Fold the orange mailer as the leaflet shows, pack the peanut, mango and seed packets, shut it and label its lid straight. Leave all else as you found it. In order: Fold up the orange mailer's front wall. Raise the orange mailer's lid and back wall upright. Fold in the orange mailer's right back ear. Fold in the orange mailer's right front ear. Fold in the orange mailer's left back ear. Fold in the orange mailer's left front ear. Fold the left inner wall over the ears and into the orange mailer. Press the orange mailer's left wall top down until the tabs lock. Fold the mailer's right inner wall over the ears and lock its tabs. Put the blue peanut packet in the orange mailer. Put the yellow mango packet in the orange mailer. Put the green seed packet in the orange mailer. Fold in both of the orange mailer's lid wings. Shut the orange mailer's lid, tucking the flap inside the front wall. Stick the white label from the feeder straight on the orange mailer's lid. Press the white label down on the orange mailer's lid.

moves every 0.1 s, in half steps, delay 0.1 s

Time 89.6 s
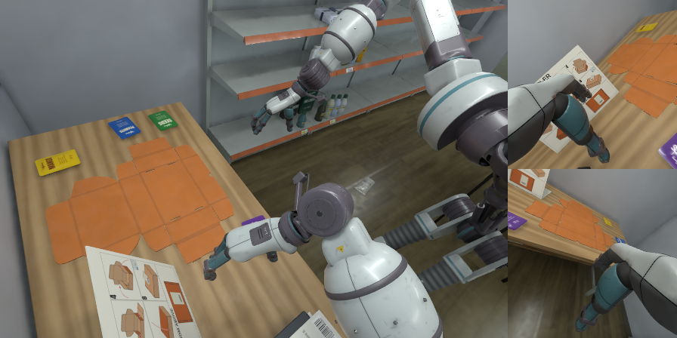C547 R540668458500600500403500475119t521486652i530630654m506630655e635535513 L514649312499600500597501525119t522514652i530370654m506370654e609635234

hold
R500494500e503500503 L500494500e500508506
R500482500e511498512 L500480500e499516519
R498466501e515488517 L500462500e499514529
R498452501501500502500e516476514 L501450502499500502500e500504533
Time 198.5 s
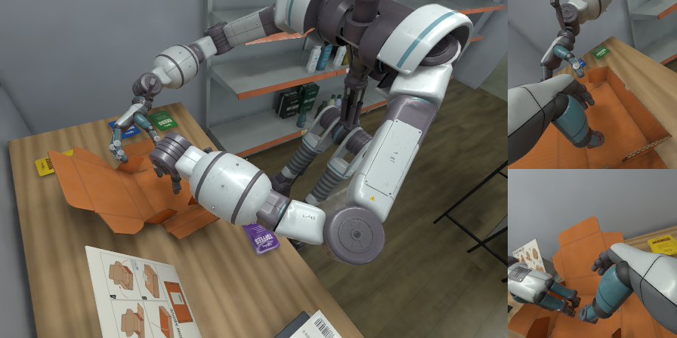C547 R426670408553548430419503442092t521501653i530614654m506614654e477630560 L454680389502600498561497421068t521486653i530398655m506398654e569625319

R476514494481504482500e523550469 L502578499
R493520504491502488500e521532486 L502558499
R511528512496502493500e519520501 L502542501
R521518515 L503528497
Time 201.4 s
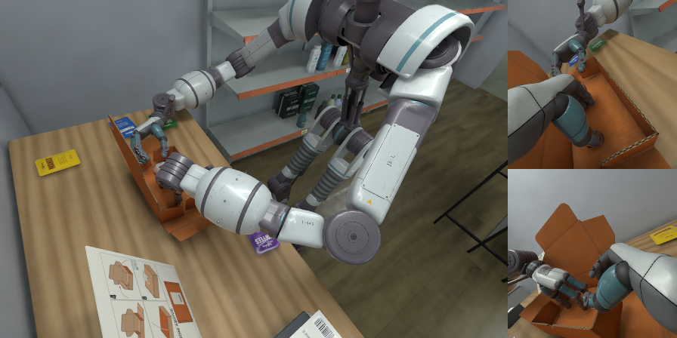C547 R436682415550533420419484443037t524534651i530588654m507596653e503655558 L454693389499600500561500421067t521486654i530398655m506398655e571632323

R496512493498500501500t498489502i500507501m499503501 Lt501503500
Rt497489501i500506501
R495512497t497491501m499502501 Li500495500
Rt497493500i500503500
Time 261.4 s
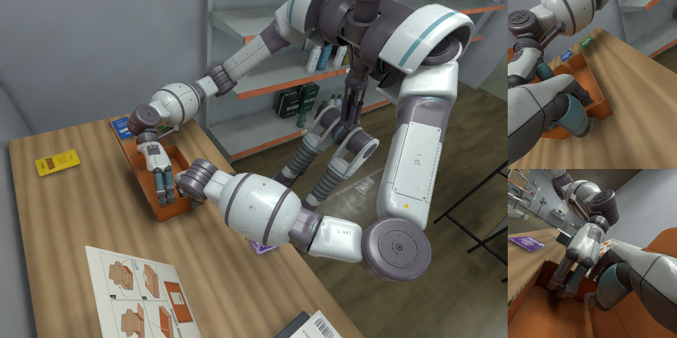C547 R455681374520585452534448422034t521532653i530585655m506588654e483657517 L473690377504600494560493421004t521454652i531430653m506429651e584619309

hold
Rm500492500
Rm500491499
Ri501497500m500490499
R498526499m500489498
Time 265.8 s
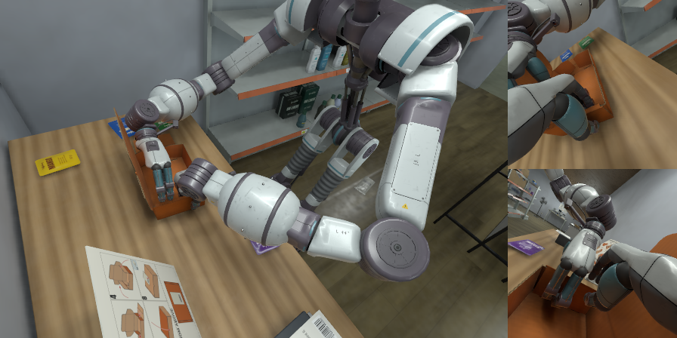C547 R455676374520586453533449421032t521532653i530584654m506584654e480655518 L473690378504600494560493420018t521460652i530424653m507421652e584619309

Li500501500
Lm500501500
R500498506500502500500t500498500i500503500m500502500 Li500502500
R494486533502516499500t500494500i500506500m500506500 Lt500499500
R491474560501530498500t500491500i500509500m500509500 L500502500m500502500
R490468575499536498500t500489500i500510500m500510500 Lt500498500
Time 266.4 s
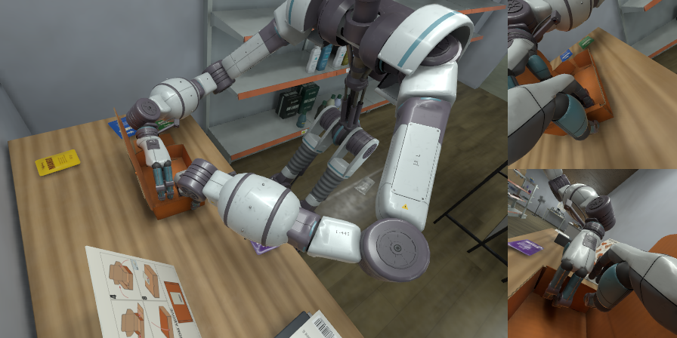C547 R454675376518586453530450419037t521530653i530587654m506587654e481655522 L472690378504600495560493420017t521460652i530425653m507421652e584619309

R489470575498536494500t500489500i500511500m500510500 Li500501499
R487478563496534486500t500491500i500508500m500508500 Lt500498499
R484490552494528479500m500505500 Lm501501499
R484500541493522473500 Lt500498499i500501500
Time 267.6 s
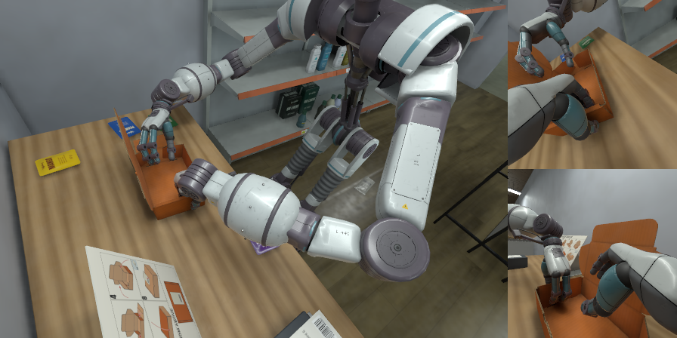C547 R446671406530568433454449427067t521514653i530601654m506601654e501655556 L473690378504600495560493420015t521459652i530425653m507422652e584619309

R485510531492516469500 Li501501500
R487510530491516467500e524502523
R487510530493518467500e523500523
R485510531493518467500e524500523 Li500501500
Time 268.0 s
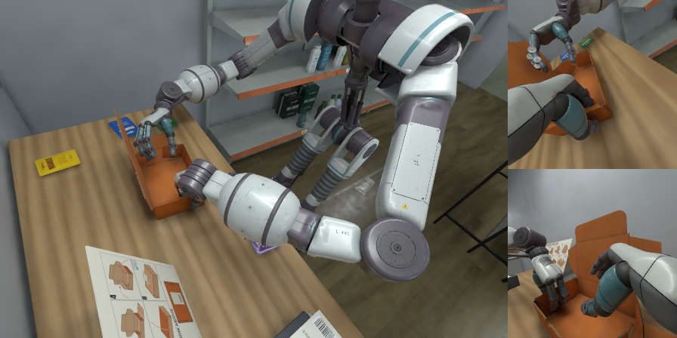C547 R443672412536557426437457436067t521514653i530601654m506601654e506656559 L473690378504600495560493420014t521459652i531426653m507422652e584619309

R489510530491516467500e528502520 Li499501500
R489510530491518467500
R487510530491518467500
R487510530492516469500
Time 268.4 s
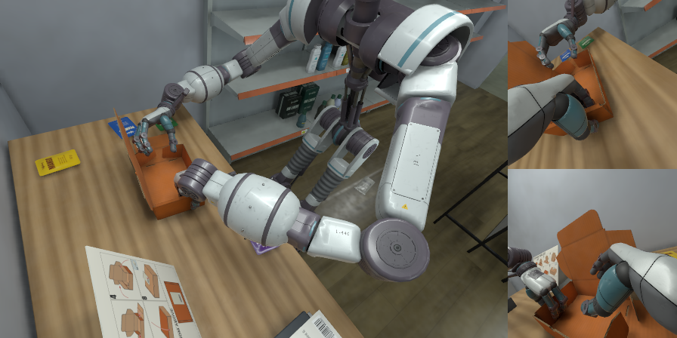C547 R440673419538542417418473449067t521514653i530601654m506601654e512656565 L473690378504600495560493420014t521459651i530426653m507422652e584619309

R488508526492516471500
R494506516497510480500 Lt501498499
hold
Li500500499
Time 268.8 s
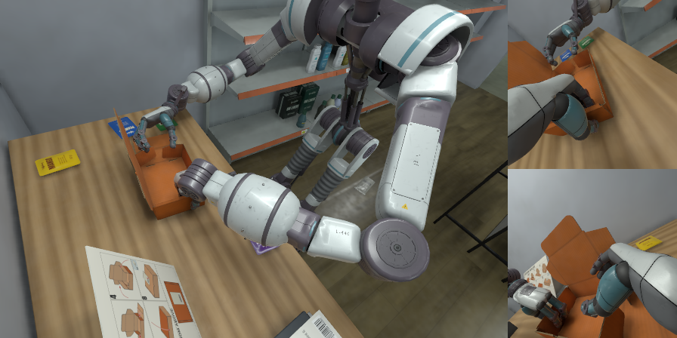C547 R438674423536531412411486458067t521514653i530601654m506601654e515655568 L473690378504600494560493420014t521459651i530426653m507422652e584619309

hold
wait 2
Lm501501500
R500498500
Li500501501
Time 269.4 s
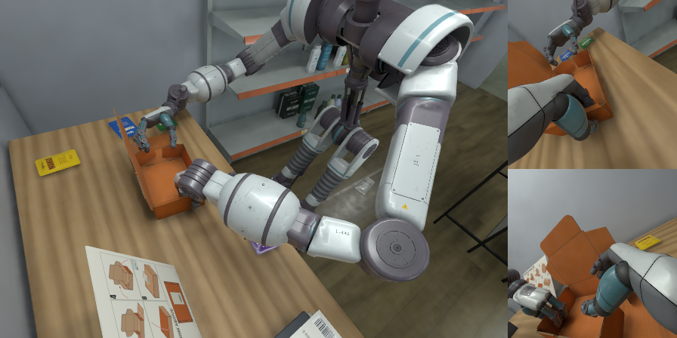C547 R438674423537532412411486458067t521514653i530601654m506601654e515655568 L473690378504600494560493420014t521459651i530425652m508422652e584619309

hold
Lt500497500
hold
R497508505 Lm499500499
R493524512499500498500
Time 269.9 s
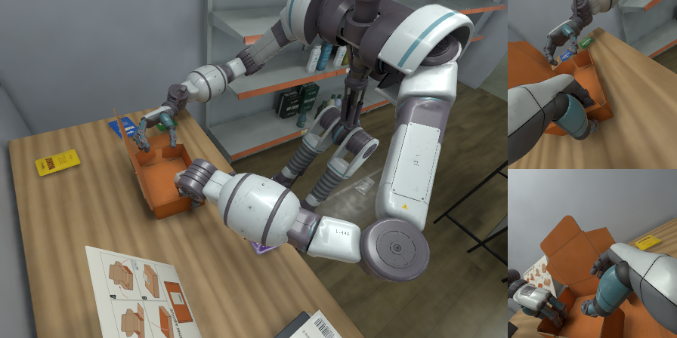C547 R438675424537532412411486457067t521514653i530601654m506601654e515655568 L473690378504600494560493420014t521458652i530425654m508422652e584619309

R493534512501500496500 Li500500499
R497532505
R498520499 Lt500498499m500501500
R499510498
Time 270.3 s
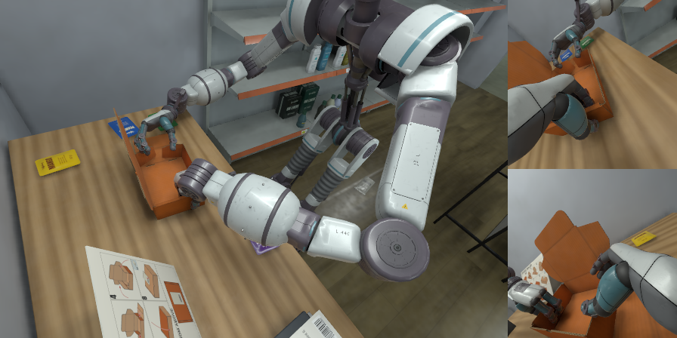C547 R437680425537531413410487457067t522514653i530601654m507601654e518658566 L473690378504600494560493420014t521458652i531425653m507422651e584619309

hold
hold
R503508497t498504500i500498500m499499500 Li499501500
R505510495500500500500t498507500i500495500m499495500 Lt501498499
R506512492499500502500 Li500502500
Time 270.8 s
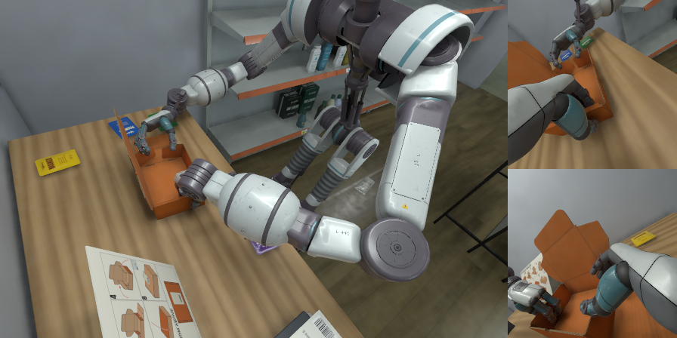C547 R438680425537532413410487458066t523515653i530601654m507601654e518658566 L473690378504600494560493420014t521458651i530425653m507422652e584619309

R504512493t498504500i500495500
R504512493498500501500t498503500i500496500m499495500 Lm500501500
R506514492498500501500i500496500
R509514494498500501500t497499500i500500501m499500500
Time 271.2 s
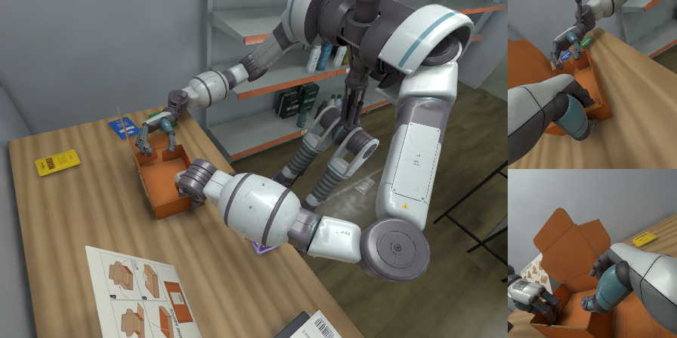C547 R438681424536532412411484458052t524523653i530594654m507597654e519660564 L473690378504600494560493420013t521458651i530426653m507422652e584619309

R507514494498500501500t497508498i500494499m498497499
Rt497516497i500488498m499494499
Rt497512497i500490498
Rt496503499i500498500
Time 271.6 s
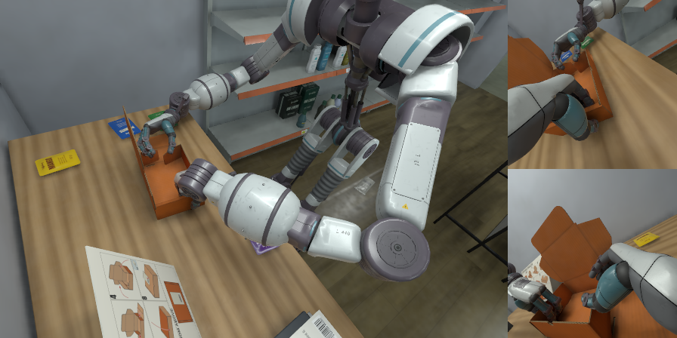C547 R439682423535532412411483458038t526532652i530587654m507592653e521662563 L473690378504600494560493420013t521458651i530426653m507422652e584619309

Rt496494501i500504501m498499500 Li500500499
R501510498t496492502i500505501m498500501
Rt496491502i500504501m498501501 Lm500501501
Rt496491502i500503501
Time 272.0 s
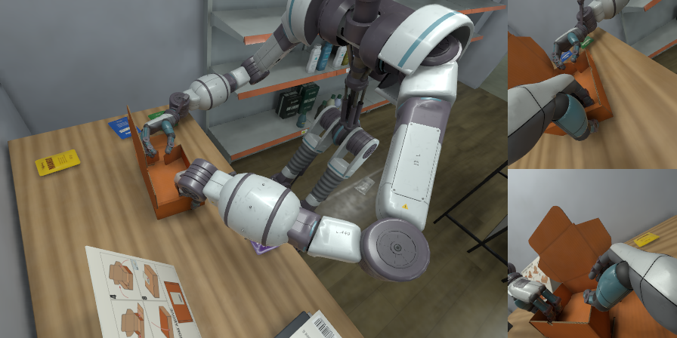C547 R439682423535531412411482458032t526536651i530587654m507590654e521662562 L473690378504600494560493420014t521458651i530425653m507422652e584619309

Rt496491501i500503500m499501500 Li500501500m500501500
Ri500502500 Lt501498500
Rt495492501i500502500m499501500 Lt501505502i500495502m499497502
L499500498505502503500t501502502i499496502
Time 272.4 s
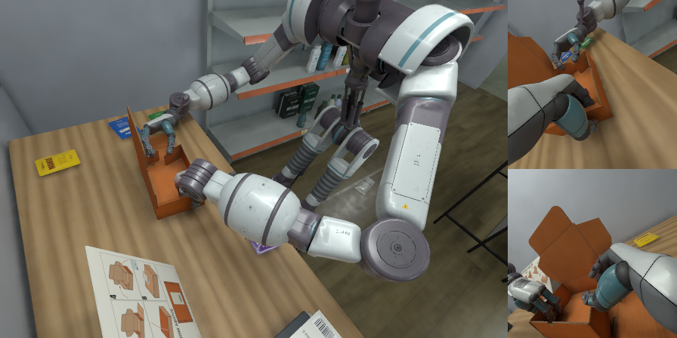C547 R439682423535531412411482458038t526532652i530590654m507590654e521662562 L473690378504600494560493420013t521458651i530426653m507423652e584619309

L501498496510506506500t501491498i499504499m499502500
L502500491512508507500t502479493i499513495m500507497
Rt495493500 L501500489515508509500t502478492i500514495m500508497
L500498494515508509500t502480493i500512496m500507498
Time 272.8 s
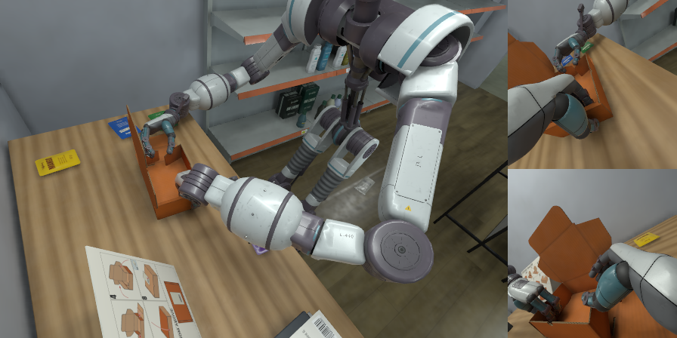C547 R439682423535531412411482458040t526531653i530591654m507591654e521662562 L473690377500600501557501418006t523453650i529428652m506425652e589621309

Rm499501500 L499498496513508509500t501484494
L498498494513508509500t501484494i500512496m500506498
L500498494512508507500t501483494i500513496m500506498
L500498494512508507500m500507498
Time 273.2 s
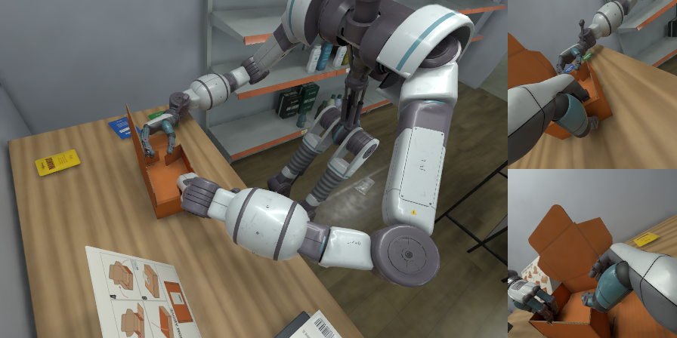C547 R439682423535531412411483458040t527531652i530591654m507591654e521662562 L473690376494599511551513415004t523451650i530427653m506426653e592624309

L500498494512508507500t500483494i499515495e513508501
L500500494i499517494m501509497
L499500496503502503500
L499500496
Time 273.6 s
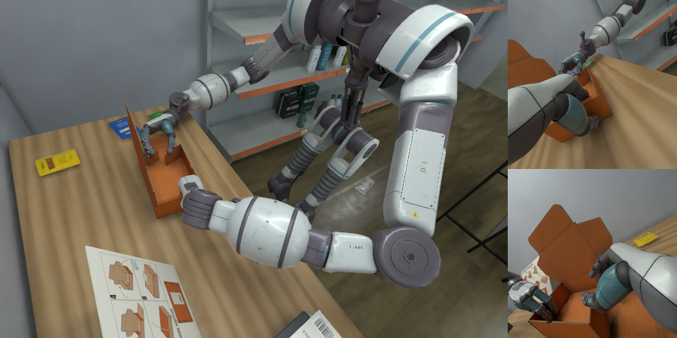C547 R439682423535531412411483458040t527531652i530591654m507591654e521662563 L473689376491598518547520414003t523450651i530426654m506426654e594625310

L499500496499500498500
L498502499493500496500
L498504501486500493500
L497504503483500490500
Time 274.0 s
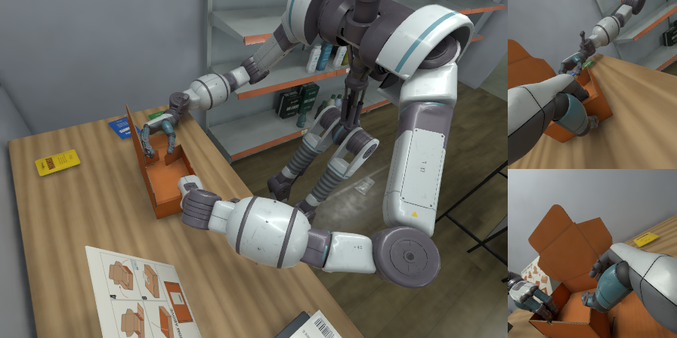C547 R439682423535531412411483458040t527531652i530591654m507591654e521662563 L473690376492598515547517413003t523450651i530427654m506426654e592624309

L497504503483500490500
L497506503483500490500
L499508502485500491500
L499512502485500491500
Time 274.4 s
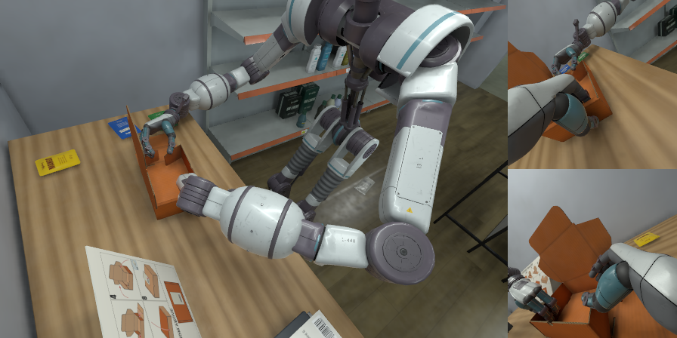C547 R439682423535531412411483458041t527530652i530591654m507591654e521662562 L473690376498600505547505412003t523451651i530428654m506427654e587621309

L499516502485500491500t499481492m500507496
L499518502485500491500
L499522502488500493500
L498518501i500513495e488494501
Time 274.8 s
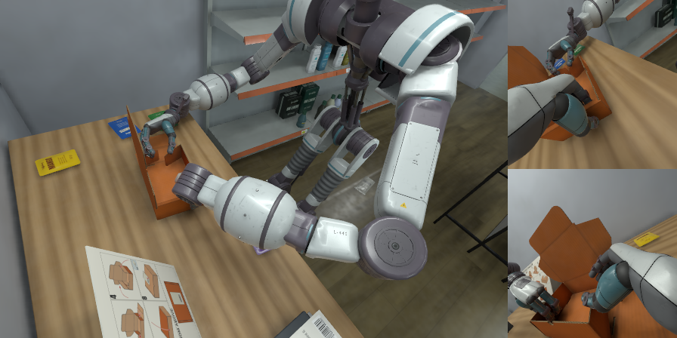C547 R439682423535531412411483458041t527530652i530591654m507592654e521662562 L473690377503600494548493412003t523453651i530429653m506428652e581618310

L499514498500500500500t501478491m500505498
L501510496505500503500
L501506498505500503500
L499506498
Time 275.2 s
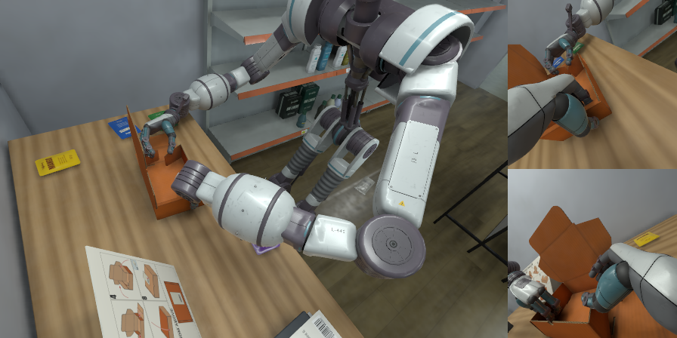C547 R439682423535531412411483458041t527530652i530591654m507592654e521662562 L473690377503600494548493412004t523453651i530429653m506428652e582618309

L499506498502500499500
hold
hold
L498504501t501484494i499510496m500504498
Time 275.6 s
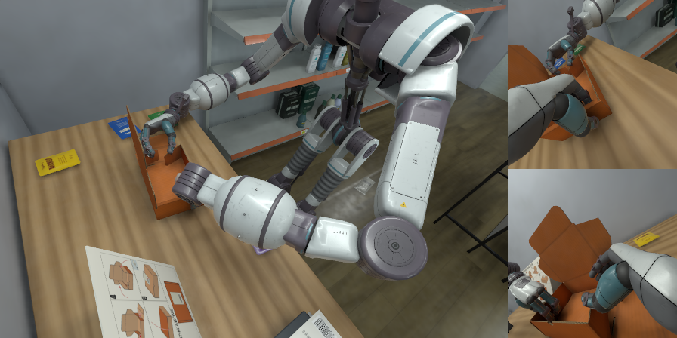C547 R439682423535531412411483458042t527530652i530591654m507592654e521662563 L473690377503600496548495412004t523453651i530429653m506428653e582618309

Lt500495499i500504499m500502500
L498502501t500501500i500499500m500499500
hold
L498502501i500499500m500499500
Lt500500499i500499500m500499500
Lt500502500i500497500m500497500
Lt499508500i500493500m500492500
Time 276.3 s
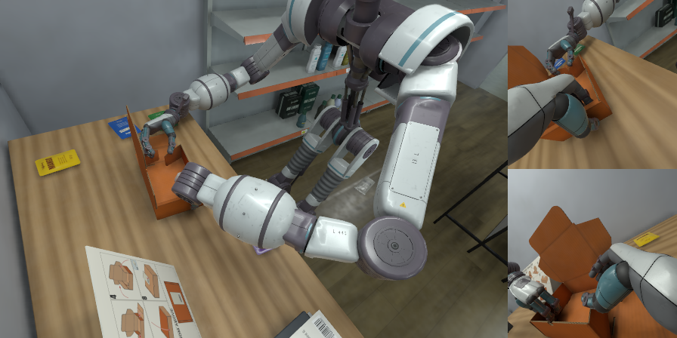C547 R439682423535531412411483458042t527529652i530591654m507592654e521662563 L473690377503600496548495412009t523456652i530426653m506426653e582618309

Lt498510501i500491501m500491501
Li500491501m500492501
Lt499504501i499493501m500498501
hold
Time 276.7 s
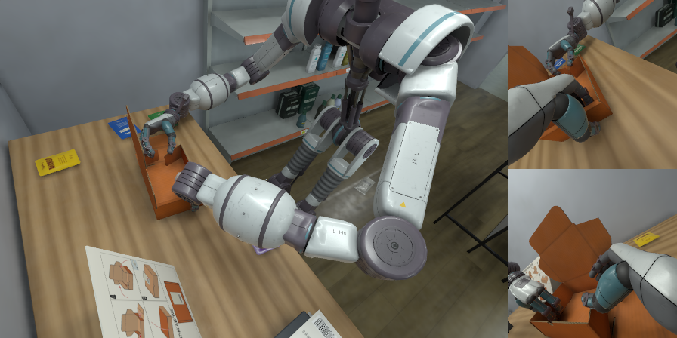C547 R439682423535531412411483458042t527529652i530591654m507592654e521662563 L473690377503600496548495412029t522465652i530415654m505416654e582618309

Li500501501
Li500504500
Li500505500m501501501
hold
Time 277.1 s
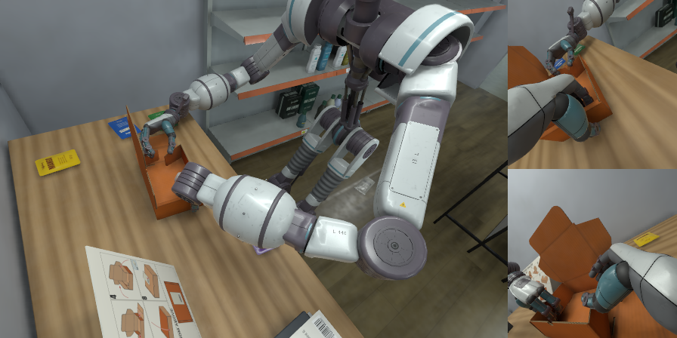C547 R439682423535531412411483458042t527529652i530591654m507592654e521662563 L473690377502600496548495412030t521466653i530416655m506416655e582618309

Lm500502500
L498500499i500502499
hold
Li500502499
hold
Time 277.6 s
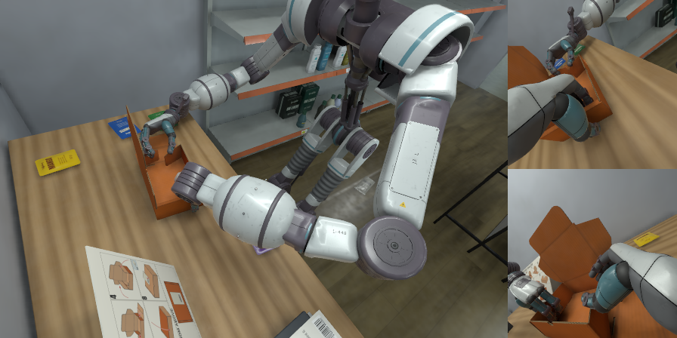C547 R439682423535531412411483458042t527529652i530591654m507592654e521662563 L473690377503600496548495412028t521466653i530418654m506417655e582618309

hold
L499500498505502503500t500498500i500499500
L501496496512502507500t500496500
L500496494517500508500
L501496496517500508500t500496500
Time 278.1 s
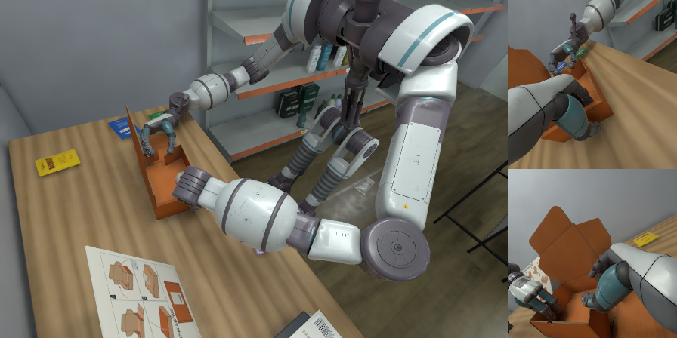C547 R439682423535531412411483458042t527529652i530591654m507592654e521662563 L473689377499600501547501412026t522464653i530417654m506417655e584619309

L499496496515500509500t500497500
L500498494515500509500t500497500
Lt500497500
Lt500497500
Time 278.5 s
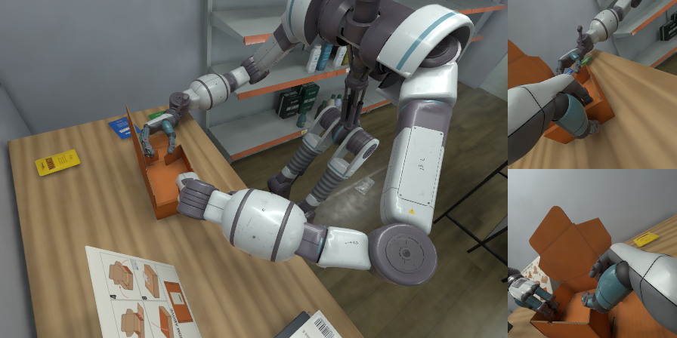C547 R439682423535531412411483458042t527529652i530591654m507592654e521662563 L472688376493599512547514413023t522460653i530416654m506417655e590622309

L498500501t500497500
Lt500497500
Lt499497500
Lt499497500
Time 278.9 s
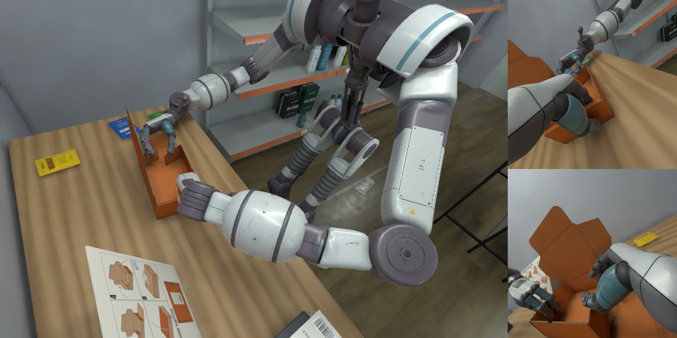C547 R439682423535531412411483458042t527529652i530591654m507592654e521662563 L472688376493599512547514413019t522456653i530416654m506417655e590623309

Lt500497499i500503500m500503499
Lt502487495i500510497m500507497
L498504501495500497500t503477491i500516495m501510496
L497504503490500494500t503477490i500515495m501509497
L496504507488500493500t502480492
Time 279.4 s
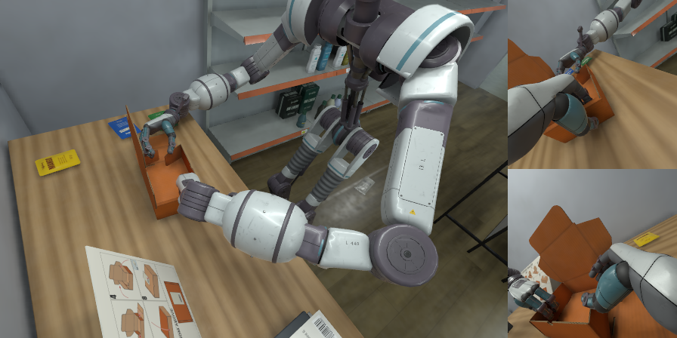C547 R439682423535531412411483458042t527529652i530591654m507592654e521662563 L473689376494599511547512413007t522450651i530424652m506423652e590622309

L494504508485500491500m500504499e473480499
L494504508485500491500t502481492e471480499
L496508507488500493500t502480492m500504499e473486501
R502512499500500500500 L496510507488500493500
